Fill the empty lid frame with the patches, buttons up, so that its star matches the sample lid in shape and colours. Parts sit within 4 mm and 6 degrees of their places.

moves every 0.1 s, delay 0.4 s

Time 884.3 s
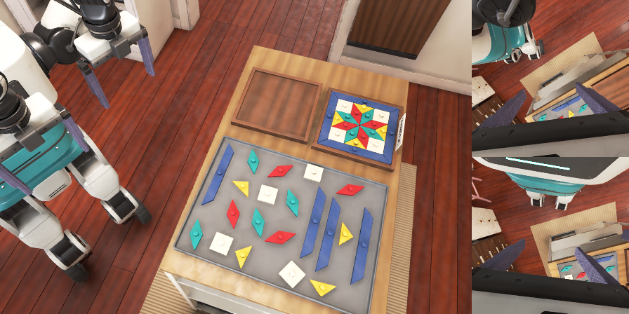C560 R410663338500600500567500574128e362606281 L440662393500600500567500574128e436603468

hold
R500503500 L500503500
R500509500e500509500 L500509500e500509500
R500517500e500518500 L500518500e500518500
R500523500e500522500 L500523500e501522500
R500524500e500522499 L500524500e501522500
R500523500e500522499 L500523500e501522500
R500521500e500521500 L500521500e500521500
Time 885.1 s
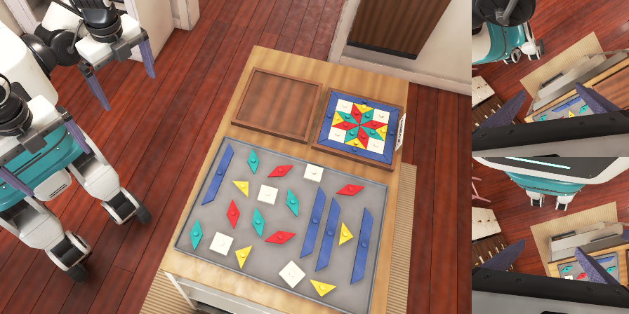C560 R410666338500600500567500574128e362608281 L439665393500600500567500574128e436605468

R500516500e500519501 L500516500e498519500
R500508500e499512502 L500507500e498512500
L500501500e499504500
hold
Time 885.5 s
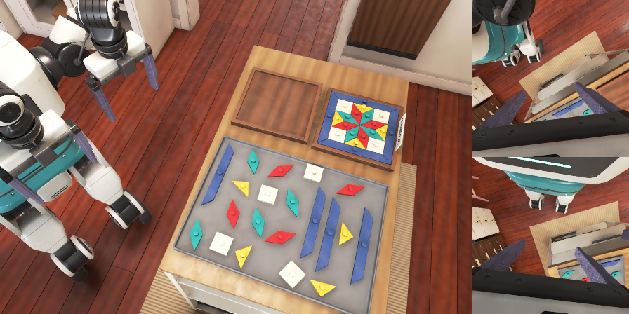C560 R410676338500600500567500574128e363618281 L440676393500600500567500574128e437615468

hold
hold
hold
R500500500 B506500502
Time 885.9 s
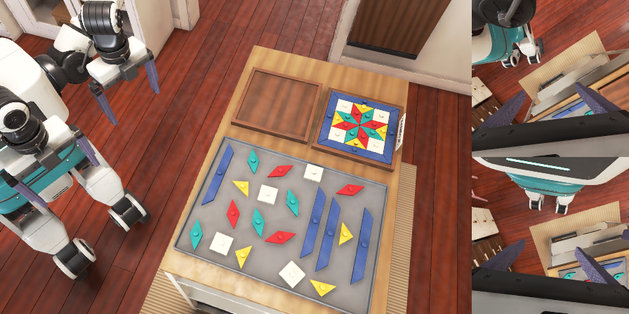C560 R410679338500600500567500574128e362623281 L440679393500600500567500574128e436620468

B517500507
B531500512
B543501516
B552501520
B557501522
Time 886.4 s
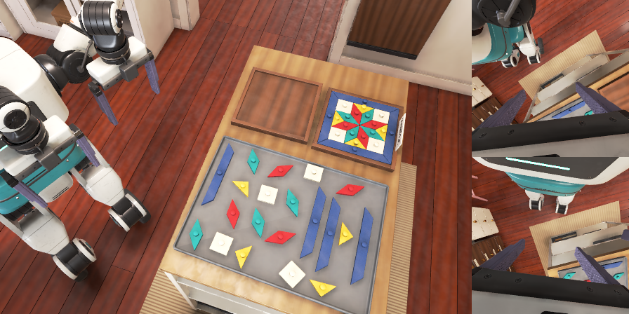C560 R411679338500600500567500574128e363623281 L440679393500600500567500574128e437620467

B559501523
B557501522
L500500501 B552501520
B543501517
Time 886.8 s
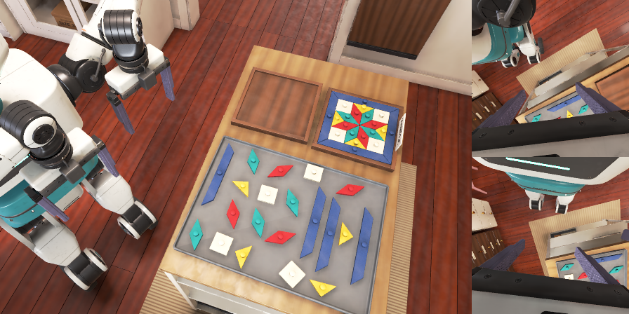C560 R426679329500600500563500577128e381623270 L453679386500600500563500577128e446620460

B532501513
B519500508
hold
hold
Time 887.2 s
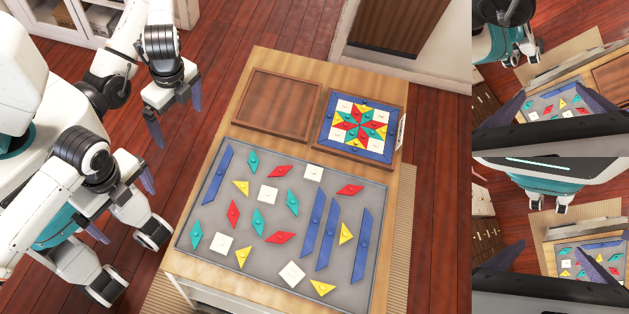C560 R449680318500600500558500581128e408623256 L472679376500600500558500582128e460620450

hold
hold
hold
L500500499
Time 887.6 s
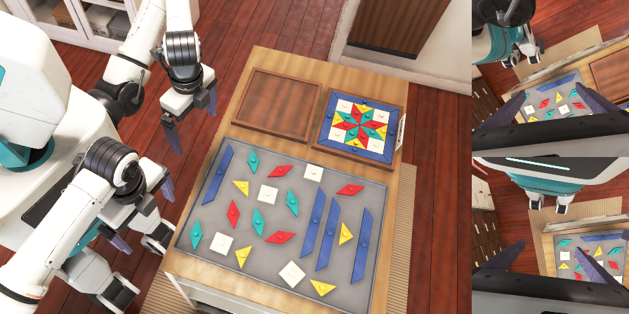C560 R458680314500600500556500583128e419623251 L479679373500600500556500583128e465620447

hold
hold
R496500497
R491500494
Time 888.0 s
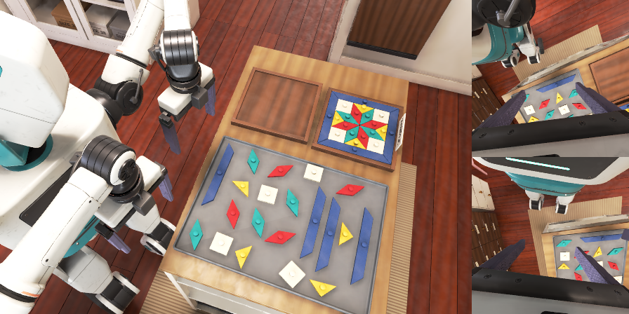C560 R458680315500600500556500583128e418623252 L479679374500600500556500583128e465620447

R483500489
R477500484
R471500480
R466500477
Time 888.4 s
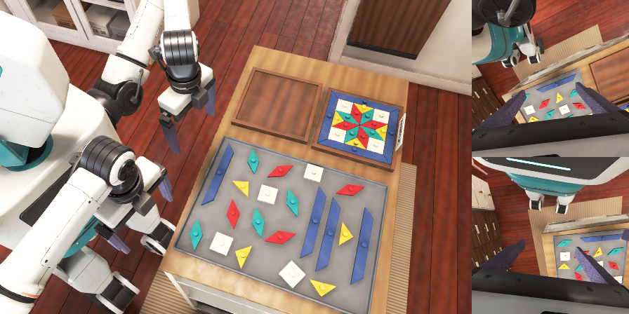C560 R457680314500600500556500583128e418623251 L479679373500600500556500583128e465620447

R462500474e468502473
R460500473e463503473
R459500472e462507474
R459500472e461510476
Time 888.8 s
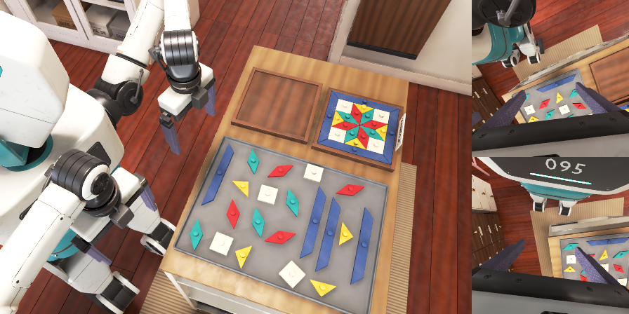C560 R447680308501600500556500583128e411624243 L479679373500600500556500583128e465620447

R461500474e461511479
R464499475e461512482
R468499478e465511487
R474500482e470510490
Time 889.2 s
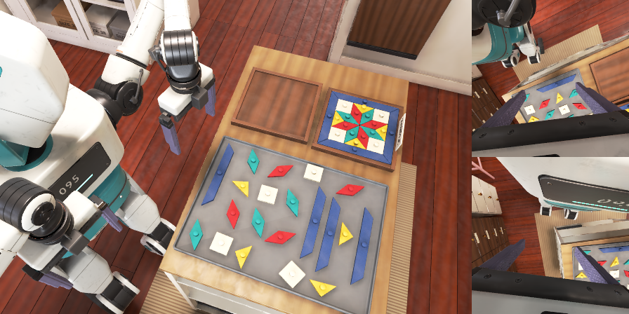C560 R430680296501600500556499583128e395626230 L479679373500600500556500583128e465620447

R482500488
R488500492
R494500496
hold
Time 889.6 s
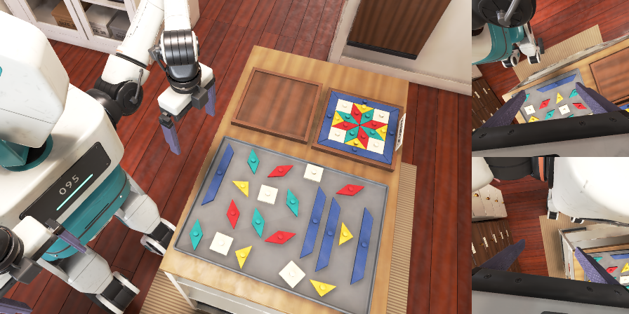C560 R414680285501600500556499583128e377631222 L479679373500600500556500583128e465620447

hold
hold
hold
L503499499498498500500
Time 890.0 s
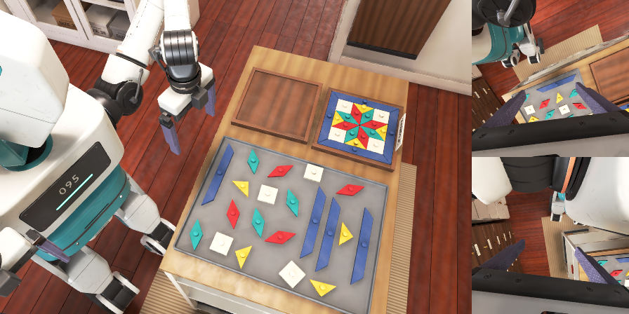C560 R408680281500600500556500583128e370634220 L479679373500600500556500583128e465620447

L508497497496494500500
L513495495493489500500
L519492494490485501500
L524491493487481502500
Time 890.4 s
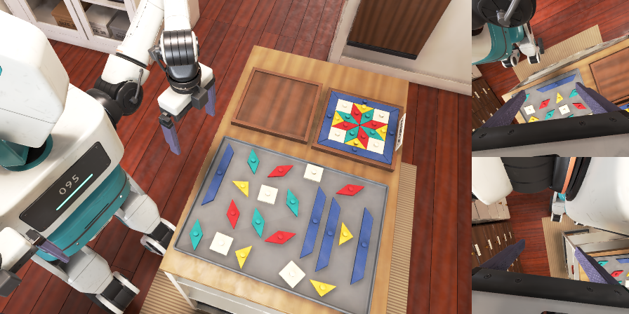C560 R408680281500600500556500583128e370634220 L479679373500600499555500583128e465620447

L531490493485477503500
L536490494484473505500e503525512
L541491496483471507500
L547493497482469509500
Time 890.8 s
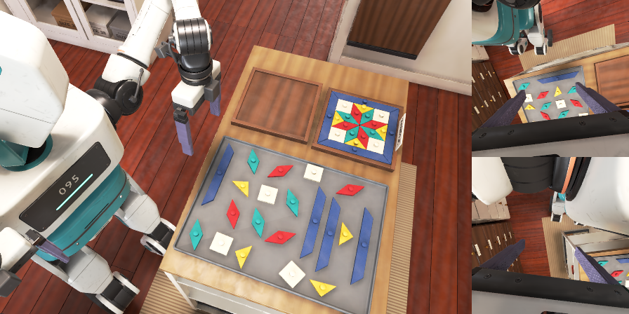C560 R408680281500600500556500583128e370634220 L486676371500599486538512592128e466625450

L551497498481467512500
L554503498482466515500e516540502
L556509497483466518500e520541497
L557517494484466521500e523540492
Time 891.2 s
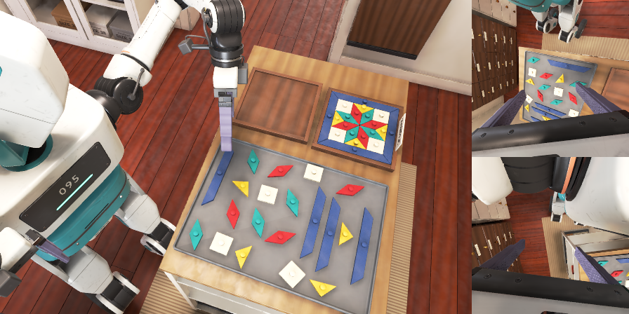C560 R408680281500600500556500583128e370634220 L503672369502592461496539592128e468637455

L556524488486468523500e525538485
Re499499500 L554530482488469525500e527534479
L552535475491471526500e528528474
R500500500 L547537468495473525500e530521468
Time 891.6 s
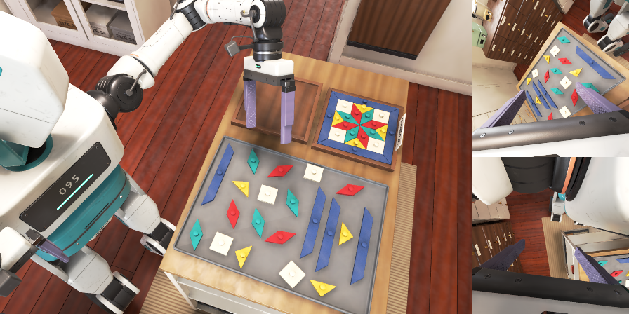C560 R408680281500600500556500583128e370634220 L527674368505579439441552562128e475654456

L542539462498474523500e530515464
L538538459501476521500e527512461
L533535458504477519500e526504458
L529531458506478515500e523499458
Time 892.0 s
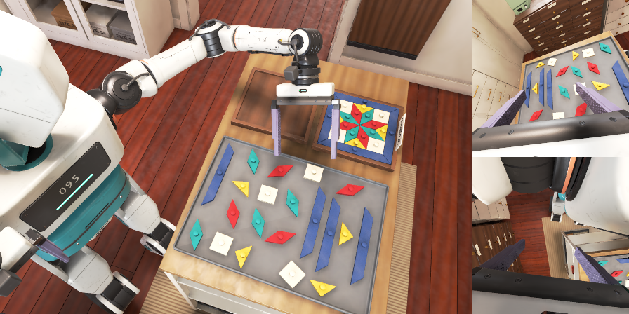C560 R408680281500600500556500583128e370634220 L550688359506570429406527519128e487670446

L527525460507479511500e520492459
L525519464508480508500e516488460
L524512470508480505500e513487462
L524505475508481502500e510484464
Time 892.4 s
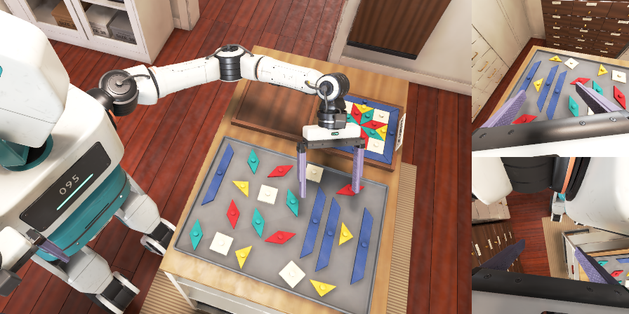C560 R408680281500600500556500583128e370634220 L566704341506575434401494484128e501675428

L523499480508483499500e507481468
L522494484507485497500e504483472
L520491488505486496500e503485475
L518489491504488496500e501484479
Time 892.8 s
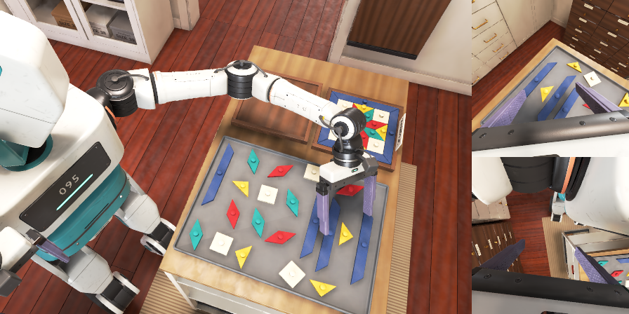C560 R408680281500600500556500583128e370634220 L577712326515583446412486454128e508671409

L515489494503491496500e499487485
L511491496502493496500e501491488
L507493498502495497500
L504496499
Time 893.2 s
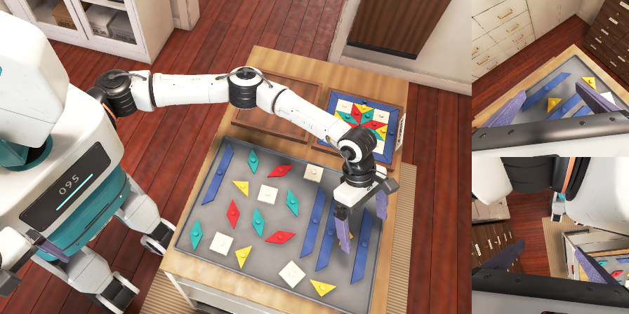C560 R408680281500600500556500583128e370634220 L586709319528587459424494435128e511663396

hold
hold
hold
hold
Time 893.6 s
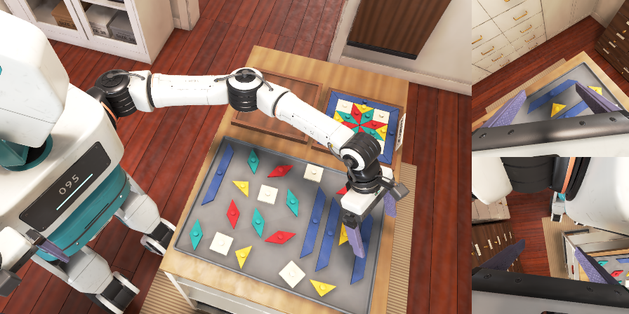C560 R408680281500600500556500583128e370633220 L591705318536587466431500428128e511658390

L501506500500500500496
L501514500499500500460
L501521500499500500460
L501525500500500500460
L501525500500500500460
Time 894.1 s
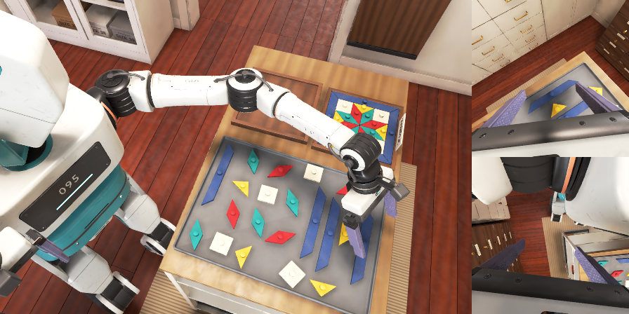C560 R408680281500600500556500583128e370634220 L591706318536587466431500428128e510658390

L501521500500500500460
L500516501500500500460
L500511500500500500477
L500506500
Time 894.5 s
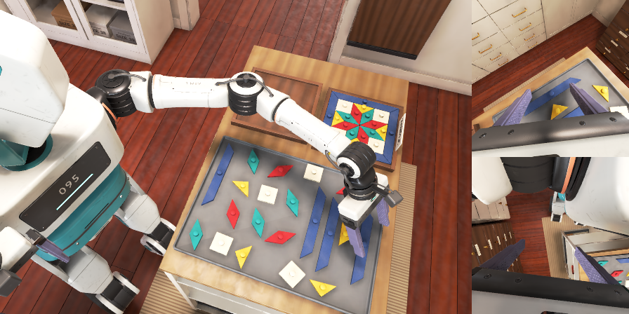C560 R408680281500600500556500583128e370634220 L591715317536587465431500428088e511662390

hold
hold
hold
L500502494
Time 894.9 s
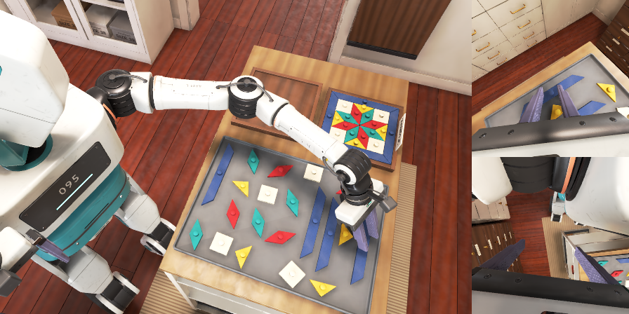C560 R408680281500600500556500583128e370634220 L592722318536587465431500428036e511666391

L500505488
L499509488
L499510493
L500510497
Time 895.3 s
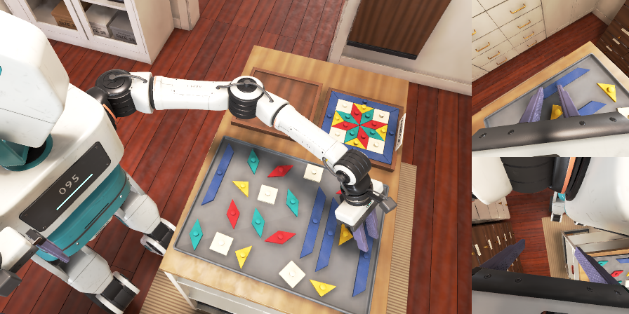C560 R408680281500600500556500583128e370634220 L592722317536587465431500428036e511666390

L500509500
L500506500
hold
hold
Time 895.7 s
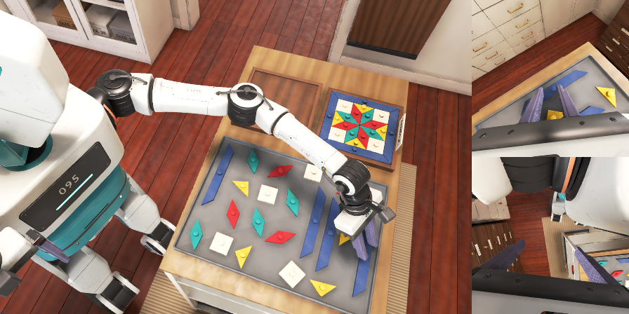C560 R408680281500600500556500583128e370634220 L591726313536587465431500428036e510667386

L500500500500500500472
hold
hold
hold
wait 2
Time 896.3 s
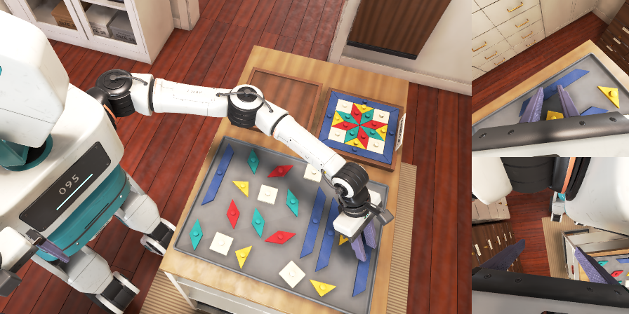C560 R408680281500600500556500583128e370634220 L591728313536587465431500428036e510668386

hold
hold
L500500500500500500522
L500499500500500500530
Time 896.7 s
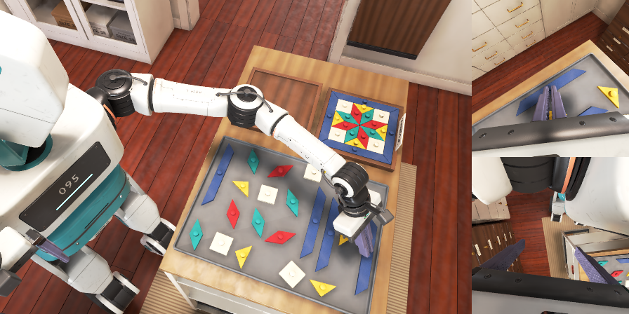C560 R408680281500600500556500583128e370634220 L591728313536586465431500428006e510668386

L500494500
L500488500
L500486500
L500489500
L500494500
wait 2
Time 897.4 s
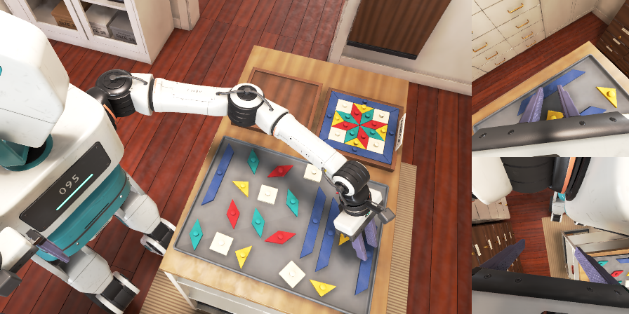C560 R408680281500600500556500583128e370634220 L591725313536586465431500428036e510667386

hold
L503503496
L505506494
L504509495
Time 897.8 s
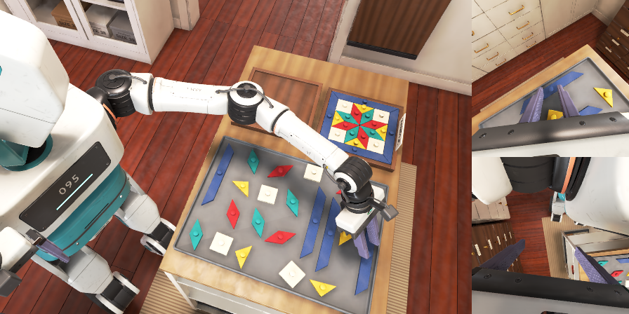C560 R408680281500600500556500583128e370634220 L591722313536587465431500428036e511666386

L502510498
L500510499
L500508500
L501505500
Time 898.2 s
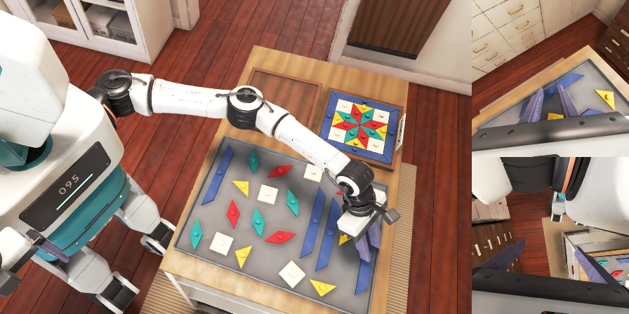C560 R408680281500600500556500583128e370634220 L593724311536587465431500428036e510666383

hold
hold
L500499500500500500472
hold
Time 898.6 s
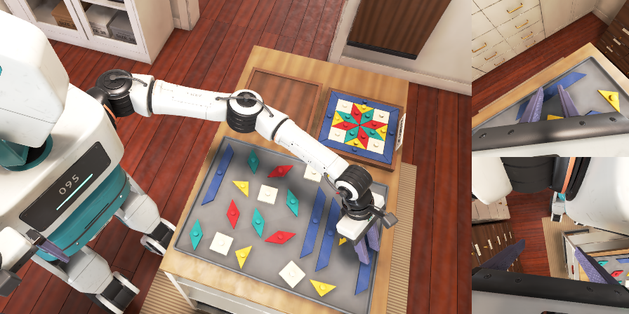C560 R408680281500600500556500583128e370634220 L593728311536587465431500428036e510668382

hold
hold
hold
hold
L499500500500500500495
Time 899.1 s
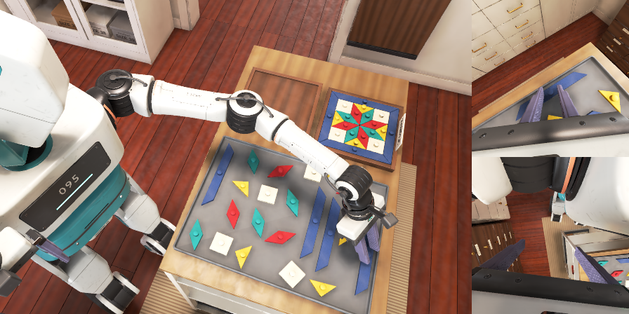C560 R408680281500600500556500583128e370634220 L593728311536586465431500428024e510668381

hold
hold
hold
hold
hold
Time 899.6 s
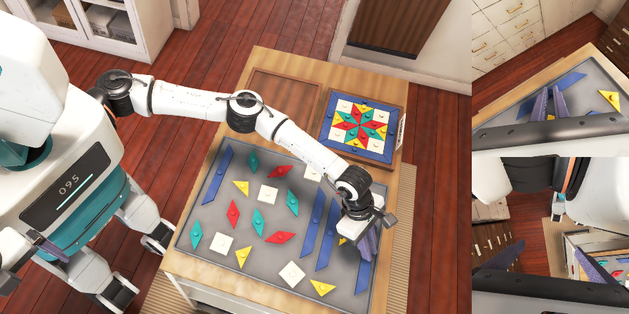C560 R408680281500600500556500583128e370634220 L593728311536586465431500428013e510668382

L500491500
L500481501
L497471506500498499500
L492467512500494500500
L487473524500489501500
L481483535500484501500
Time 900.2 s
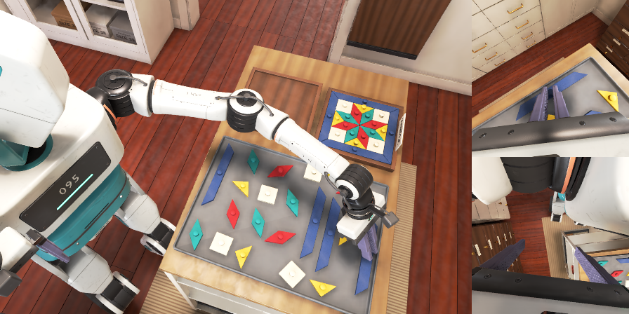C560 R408680281500600500556500583128e370634220 L593725311536586465431500428013e510668382

L478490540500482500500
L477493541501482501500
L478494540501482501500
L478496540500482501500e491493532
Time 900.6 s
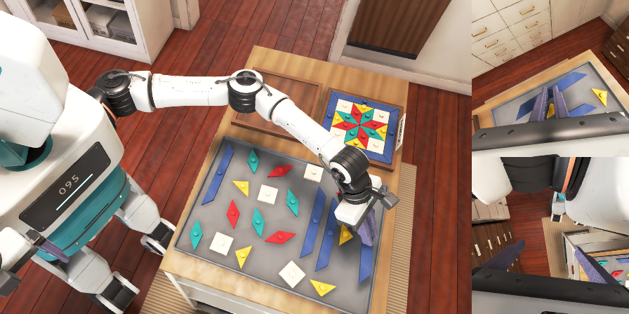C560 R408680281500600500556500583128e370634220 L589713319541586470441500420013e511662392

L478497541500482501500
L477498541501481501500
L477498541501481501500
L478499541500482501500
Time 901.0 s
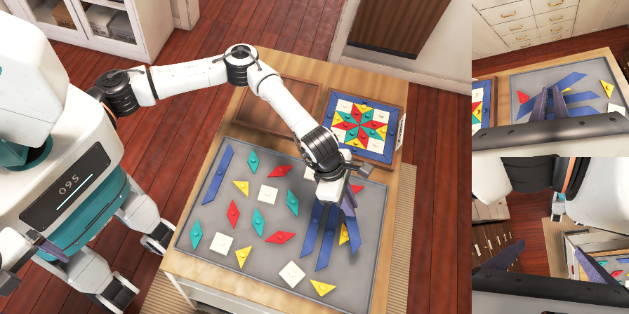C560 R408680281500600500556500583128e370634220 L579709337548586482465500406013e508659411

L478499541500482501500
L478500541501481501500
L477500541501481501500
L477500542501482501500
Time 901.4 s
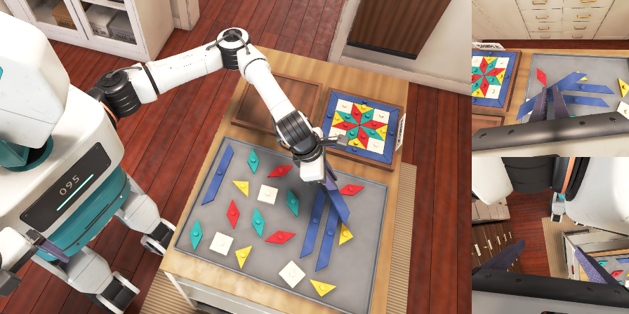C560 R408680281500600500556500583128e370634220 L568708355551586496493500400013e503658424

L478501542500482501500
L477502542500481501500
L476502543501481501500
L477503544501481501500
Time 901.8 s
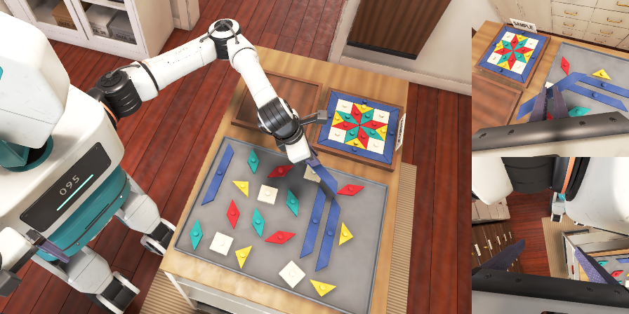C560 R408680281500600500556500583128e370634220 L558708373550586510520500402013e498659434

L476504544500481501500
L475505545500482501500
L475508546501483501500
L477512543501484501500
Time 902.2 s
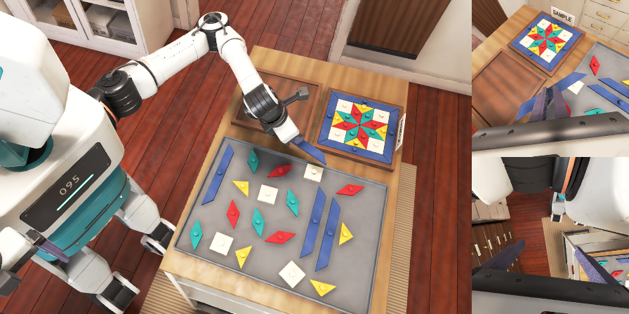C560 R408680281500600500556500583128e370634220 L548708392545586523547499412013e490661444

L483519530501490500500
L491525516500496500500
L496522507
L499516502
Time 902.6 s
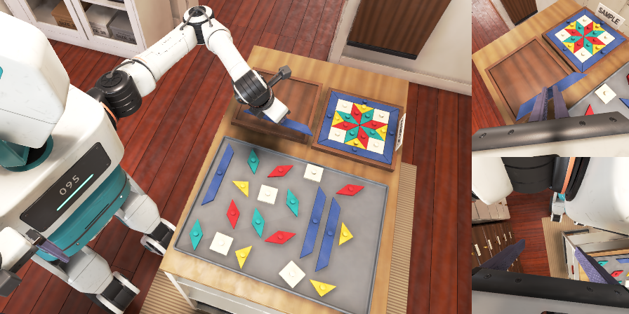C560 R408680281500600500556500583128e370634220 L537711412537586534569500428013e479664454

L500508500500500500500
L500502499
hold
hold
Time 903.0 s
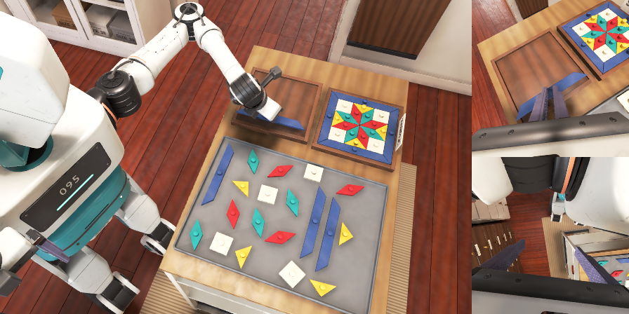C560 R408680281500600500556500583128e370634220 L533721419534586537574500432013e472665458

hold
L501501498
L501501497
L500501496
L500501496
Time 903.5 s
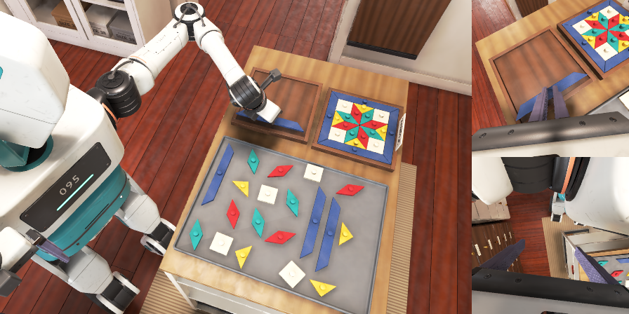C560 R408680281500600500556500583128e370634220 L533722419534586537574500432013e472665458

L501501496
L501502496
L500503497
L500505499
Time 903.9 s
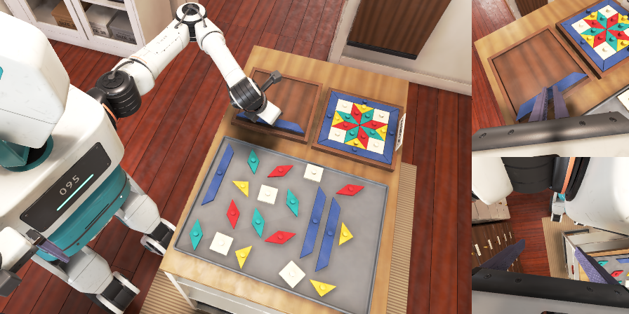C560 R408680281500600500556500583128e370634220 L533722417534586537574500432013e473665458

L500505499
L499504499
L499503499
L500503499
